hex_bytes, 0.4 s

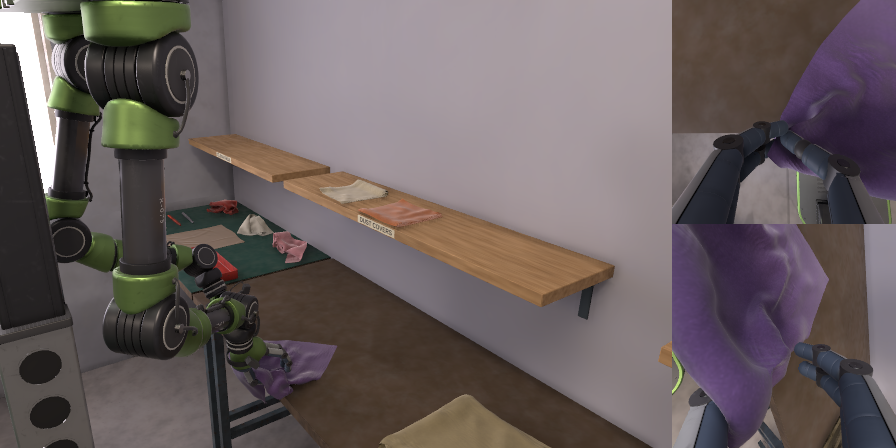R -142 769 1099, 55 73 41, 69 -67 28, 27, tips 0 -23 146, 12 20 147, -12 23 147. L -275 769 1300, 24 91 34, 45 21 -87, 0, tips 0 5 143, 12 -4 145, -12 -8 145. Base. Camera 1607, 0 33 94, 100 0 0

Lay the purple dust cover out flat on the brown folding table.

6E87F87B47F280982FA368007F280280081D7FC800800800800800800800800800FFF800800800800800800800800800800800800
